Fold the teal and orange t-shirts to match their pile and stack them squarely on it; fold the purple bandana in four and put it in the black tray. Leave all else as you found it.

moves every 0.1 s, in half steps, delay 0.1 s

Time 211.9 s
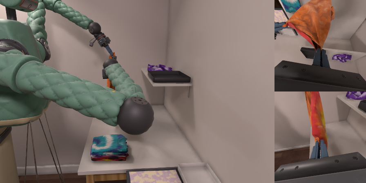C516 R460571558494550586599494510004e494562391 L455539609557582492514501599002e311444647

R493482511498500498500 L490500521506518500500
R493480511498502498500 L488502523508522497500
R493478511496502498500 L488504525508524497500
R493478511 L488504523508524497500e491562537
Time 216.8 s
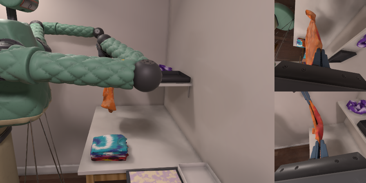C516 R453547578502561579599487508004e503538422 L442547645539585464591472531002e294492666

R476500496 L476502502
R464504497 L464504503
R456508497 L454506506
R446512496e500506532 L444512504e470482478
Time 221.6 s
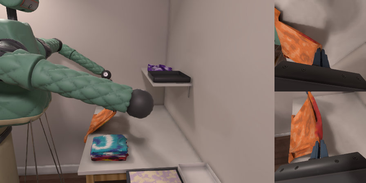C516 R463638584506575566598484508004e498567430 L454638653532589467594474523002e325528681

R561528505496502498500e504486520 L557528508504502500500
R559528505e504486522 L555526508
R561530505496502498500 L555526510
R563528505 L557526510504500500500
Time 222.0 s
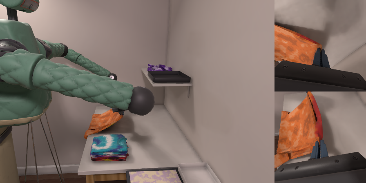C516 R476645586507576564598484508004e498565433 L467645655532589467594474522002e337538682

R560528503496500498500 L557526510
R560528503496500498500e502484532 L557528510504502502500
R561526505e503480536 L555526510
R561528505496502498500e501486536 L557526510
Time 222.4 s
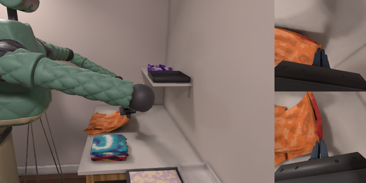C516 R489652588508577563598484508004e499562437 L480652657531590468595475520002e348547681

R561528505e499492536 L555528510
R559528505496500498500 L555528508504500500500
R560528503 L555528508504502500500
R560528503498502498500 L555528510
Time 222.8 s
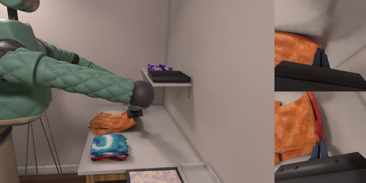C516 R502659591508579561598483509004e499561442 L493660659530590468595475519002e360556679

R559528505498502498500 L555526510e571542480
R559528505 L555526510504500500500
R560528503496502498500e492504549 L557526510
R558528503e490510549 L553528508
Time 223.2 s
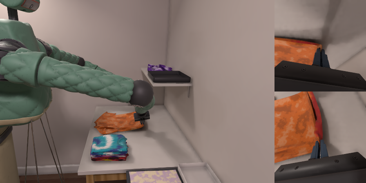C516 R514667593509580559598483508004e498562448 L505667662530590469595475519002e372563676

R552522504 L547522506502500500500
R542520501498500498500 L539518505
R530512500 L526512504
R522506498 L518506503504500500500
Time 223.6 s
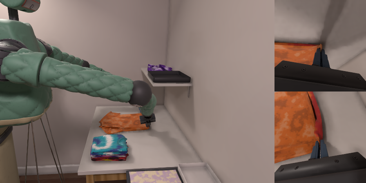C516 R523672595509581558598483509004e496564453 L514672663530590469595475518002e381569672

R512502495 L508500503
hold
R502496494
hold
hold
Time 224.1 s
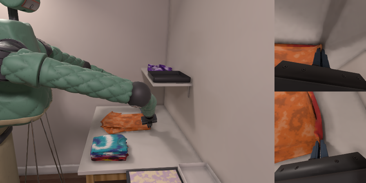C516 R525672595509581558598483509004e496565454 L516672663530591470595475518002e382570671

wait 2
R500496494498502500522 L498496498500500500523
L498498498
R502498496 L500498500
R504498498500500498500 L502498500
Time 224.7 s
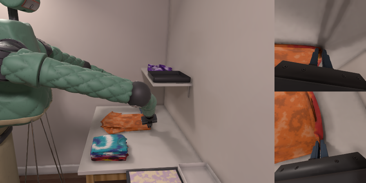C516 R525673594509581558598483508021e496565454 L516673663530590469595475518025e383570671

R506498498 L506498500
R510498499 L510498499
R514496501 L516496499
R518496501 L520496500
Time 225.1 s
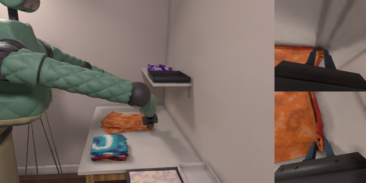C516 R528673595510581558598483508026e495566455 L518673664530591470595475518025e385571670

R522496502 L524496502
R526496502 L526496502
R528494502 L526494504e550514476
R528494502 L528494502
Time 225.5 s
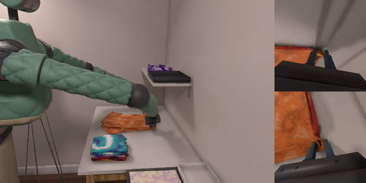C516 R533673596510581558598483508026e494569456 L524673665530591470595475518025e391573667

R526492502 L530490504
R526488502 L526490502
R522478502 L522480500
R516470501 L516470503
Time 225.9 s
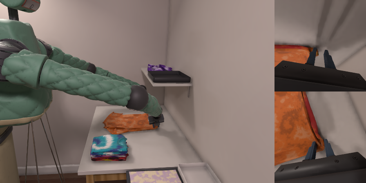C516 R540672597509581558598483508026e493570458 L530672666529591470595475518025e396573665

R510460499 L512458501
R504456498 L504456498
R500466498 L500468498
hold
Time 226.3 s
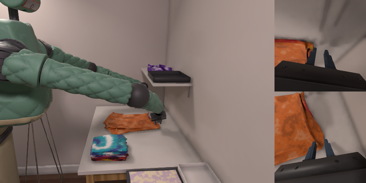C516 R542665597510581558598482508026e495566456 L532665666530591470595475518025e396571666

hold
hold
hold
hold
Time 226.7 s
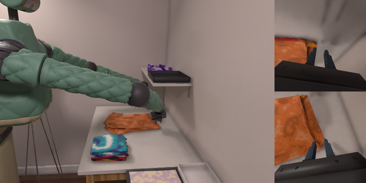C516 R542665597510581558598483508026e495566457 L532665666530591470595475518025e396571666

L498492498
hold
hold
hold
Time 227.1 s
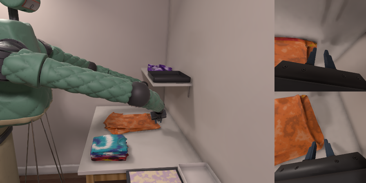C516 R542664597510581558598482508026e495566456 L532664667530591470595475518025e396570666

R490494497500500500510 L492494499500496502514
R481492493498500502500 L482492501500492504500
R471490492 L472488504500486506500
R461488491496500502500e499494510 L462486507499480508500
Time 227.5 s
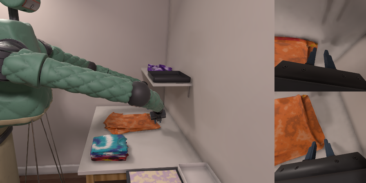C516 R540664597509582557598484508036e496564455 L530664667529591471595477522037e393569668

R451486488494502504500 L455484510499474510500e489488509
R445484488494502504500 L447486510499470512500e485484511
R441488487494500504500 L443486510499468514500
R443488486494500504500 L440490509499470516500
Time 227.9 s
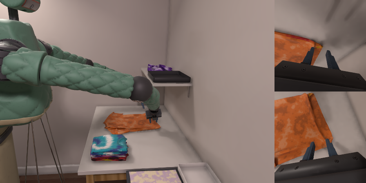C516 R529662594507584554599486508036e498557454 L520662670527593476590485541039e385563673

R441490485494500504500 L442490506497470516500
R443490486494502504500 L442490506497470514500
R441490487494502506500 L440492505499468514500
R441492487494500506500 L440492505499468514500
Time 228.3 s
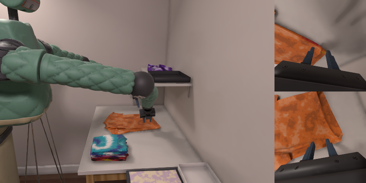C516 R517660592505586551599490507036e499552452 L508660671522596480579495561039e376559676

R443494486494500504500e499498512 L442494500499470514500
R441494487494500504500e497496514 L440496501499470514500e484492505
R439496487494502504500e497498514 L440496499499468514500e484488505
R439498487494502504500e497502516 L442494499501468512500e482490503
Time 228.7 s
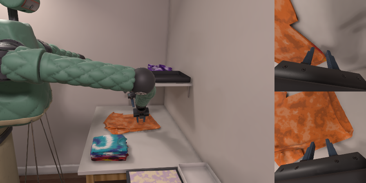C516 R505660589502588547600494507036e500548452 L495660672516597484562503578039e368554678

R441498489492500505500 L442498497501468510500e478496504
R443496488492500503500 L442498497503466508500e476494504
R441498487492502503500 L440502497505466508500e478494504
R441500487492502505500 L439502495505468508500e480494504
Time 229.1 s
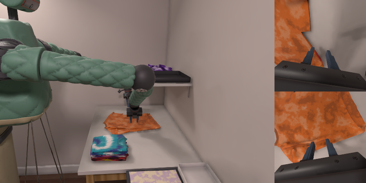C516 R492660587500591542600497507036e500546454 L483660672512599489540505591039e359550680

R441500489492500505500 L439504495503468510500e484492503
R441500489494500502500 L439506495503468510500e482496501
R439500491494502502500 L439506495503466508500e482496501
R439500491492502505500 L437508493503466508500
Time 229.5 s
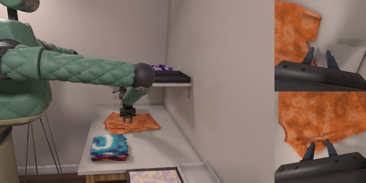C516 R480660585498593538600500506036e499545456 L470662671508600494516504599039e352547681

R439502489492500505500 L439510493505468508500
R443502490492500503500 L437512491505468508500
R449504492494502502500 L445510492503472508500
R457502493496502502500 L455506493502476506500
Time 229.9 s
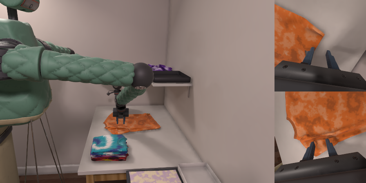C516 R468661584496594533600503505036e498546460 L457665670503600499492502600039e346544682

R467502493496500502500e494506523 L465504493502482506500
R477500494 L475504494500488504500
R488498497498500500500 L488500497500494502500
hold
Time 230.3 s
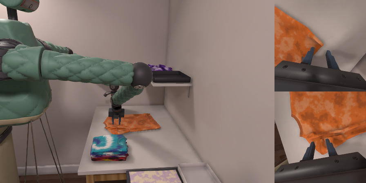C516 R462662583495595531600504504036e498546462 L450667669500600500480500598039e343543682

hold
hold
R500500496 L498498496
R500504496 L496502494
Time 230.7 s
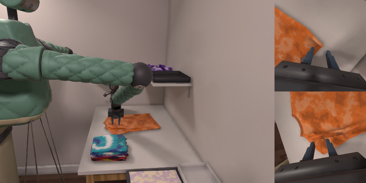C516 R462662583495595530600504504036e498546462 L450667669500600500480500598039e343543682

R502508494 L494506494
R504510494 L496508494
R504514494 L495510492
R504518494 L495512490
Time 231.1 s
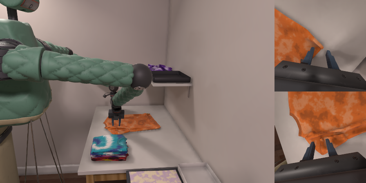C516 R463665582495595530600504504036e498548461 L449669668500600500480500598039e344544682

R504518494 L495514492
R502518496 L496516494
R500520496 L496516496
R500520498 L496514496
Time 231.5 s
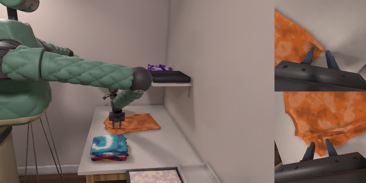C516 R463670581495595530600504504036e497551461 L449673667500600500480500598039e345546681

R500516498 L498512498
R498512498 L498510498
R498510498 L498506498
R498506498 L498502498
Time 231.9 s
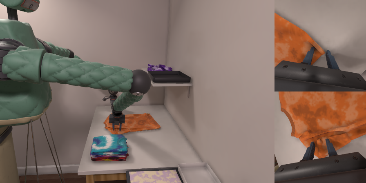C516 R464674581495595530600504504036e497554462 L449676667500600500480500598039e346547681

L500500498
R498498496
hold
hold
R498498498500500500489 L500498494500500500485
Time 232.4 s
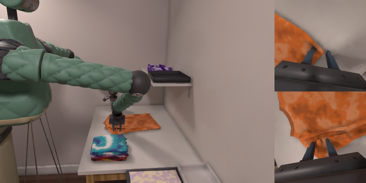C516 R464674581495595530600504504036e496555461 L449677667500600500480500598039e346547681

R498500498 L499498492
L499498492
hold
hold
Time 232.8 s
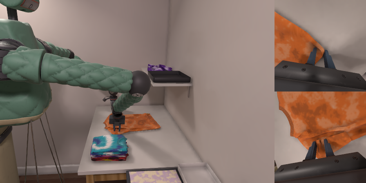C516 R463675581495595530600504504025e496555462 L449677666500600499480501598024e346547681

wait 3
R498498498500500500490 L500498494502500500490
R498500498500500500490 L499500492502500500490
R498500498500500500490 L499500492500500500490
R498498498500500500497 L498498496
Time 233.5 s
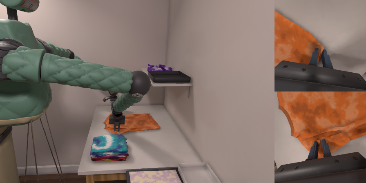C516 R463675581495595530600504504016e496555462 L449677666500600500480500598013e347548681

Re497502510
hold
hold
hold
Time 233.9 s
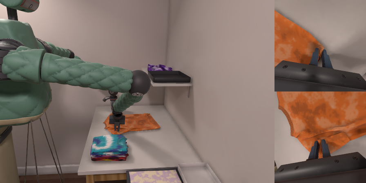C516 R463675581495595530600504504013e496554462 L449677666500600500480500598013e347548681

R498498496500500500494 L498500496500500500493
R498500496502500500494 L500500494500500500493
R498500498502500500495 L498500494500500500493
L498500496
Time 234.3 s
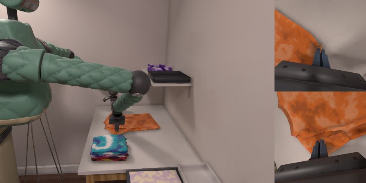C516 R463675581495595531600504504003e496555462 L449677665500600499480501598003e347548681

hold
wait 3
R500494498 L498498496
R500490496 L498496498
R500484494
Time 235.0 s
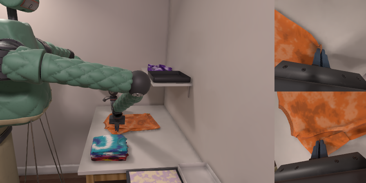C516 R464675581495595531600504504002e497554461 L449677665500600499480501598003e347548681

R500480494500498498500 L498494500
R503474490500496498500 L498490500
R505472484500494498500 L498490502
R508474479498492498500 L498490502
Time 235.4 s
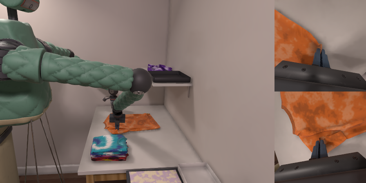C516 R464670579495595530600503507002e498551459 L449676666500600499480501598003e346547681

R510476477498492498500 L498490502
R510480473500490496500e505478492 L498490504
R512484471500488496500 L498492504
R514488469500488496500 L498492504
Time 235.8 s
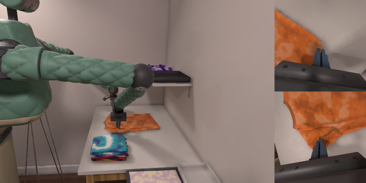C516 R467666574495596529599501514002e499545456 L449675667500600499480501598003e345547681

R513492467498488496500 L498492504
R512496469498488496500 L498494504
R512502471500488496500 L498494504
R512508471500488496500 L496494504
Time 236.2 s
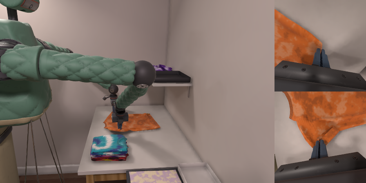C516 R470666568495596528597498523002e501542451 L449674668500600499480501598003e345546681

R510510473500490496500 L498494504
R508514477500492498500e498508504 L498496506
R507518481500494498500 L498496506
R503516488500496498500 L498496504
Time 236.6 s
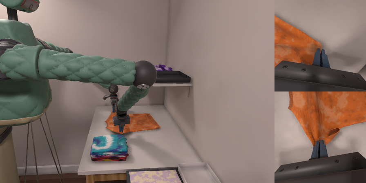C516 R473670564495596527596497529002e501542449 L449674670500600499480501598003e345546681

R501516492 L498496504
R502512494
R500506496 L498496502
R498502496500498498500
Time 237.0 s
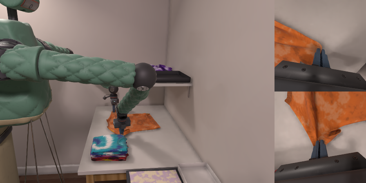C516 R473673563495596527595496530002e501545449 L449674670500600499480501598003e345546681

hold
hold
hold
R498490498 L498496498
R498484498 L498496496
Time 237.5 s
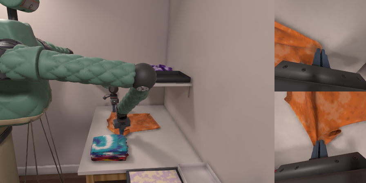C516 R473673563496596527595496530002e501544449 L449674671500600499480501598003e345546681

R498478498 L498498494
R498474500 L496498494
R496468506498502500500 L496500494
R495464510 L495500492
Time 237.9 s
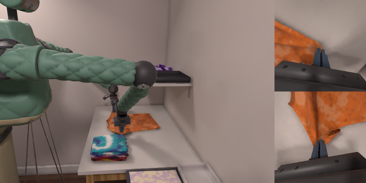C516 R473668564496596527595496530002e501541449 L448674670500600499480501598003e344546681

R493462517e498484522 L497500492
R494464521e496486528 L495500492
R492466527498502500500e495488535 L495500490
R490468529e494490533 L495500490
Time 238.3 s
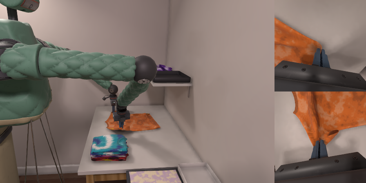C516 R472660569496597526596497529002e501536453 L448675668500600499480501598003e345546681

R491470533498502500500
R489470537498504500500
R489474539498504500500
R489478541498504500500
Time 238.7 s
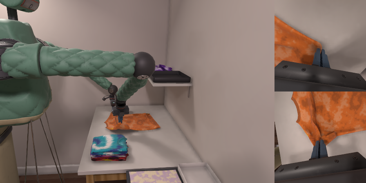C516 R470655577496597524596497526002e500534459 L448675668500600499480501598003e345546681

R487482545498504500500
R487486545498504500500
R486490547498504500500
R488492549498504500500e481514560
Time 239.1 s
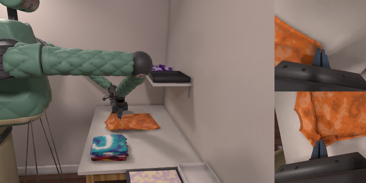C516 R468652587496597522597499523002e497534469 L448675668500600499480501598003e345546681

R488494547498504500500 Le516510499
R488498547498504500500
R488502547498504500500
R487508545498504498500
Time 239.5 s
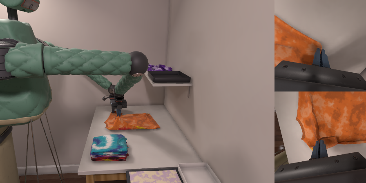C516 R465653598496598520598500520002e493536479 L448675668500600499480501598003e345546681

R489510545498504498500
R489512543498504500500
R489516539500504500500
R491518535500504500500e475558538
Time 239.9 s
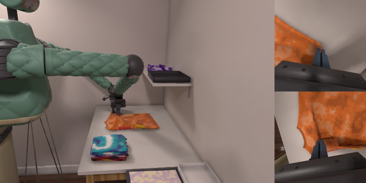C516 R463656608497598519598500517002e488541489 L448675668500600499480501598003e345546681

R491522533498504500500e474576530
R490526531e472568530
R490528527500502500500e471556536
R492528523e472560528
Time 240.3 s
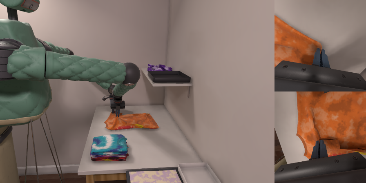C516 R461662616497598517599501515002e484552493 L448675668500600499480501598003e345546681

R495530516500502498500e473572516
R495530512500502498500e473564518
R496528506e476544522
R496524504e479532518
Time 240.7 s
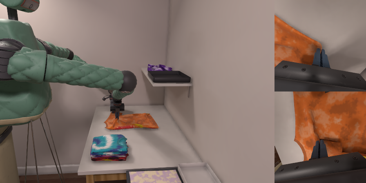C516 R461670619497599517599500514002e481562495 L448675668500600499480501598003e345546681

R498514502e483522515
R498510498
R498504496
R498500496
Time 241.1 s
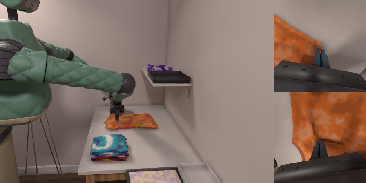C516 R461673619497598517599500514002e480564496 L448675668500600499480501598003e345546681

hold
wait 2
R498498502
R496500506
R497500508500502500500
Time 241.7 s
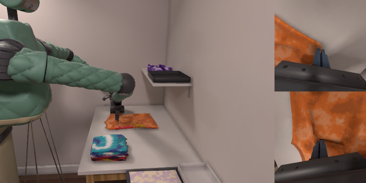C516 R461673620497599517599500514002e479564497 L448675668500600499480501598003e345546681

R497500508
R496498504500500500500
hold
hold
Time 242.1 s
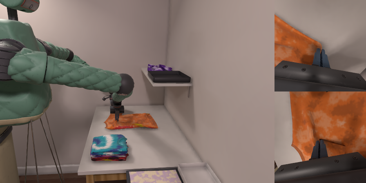C516 R460673622497599517599500514002e478565498 L448675668500600499480501598003e345546681

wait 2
R498496498500500500518e487520509
R498494500e486528505
R498492502e486532503
R498490502e486530505
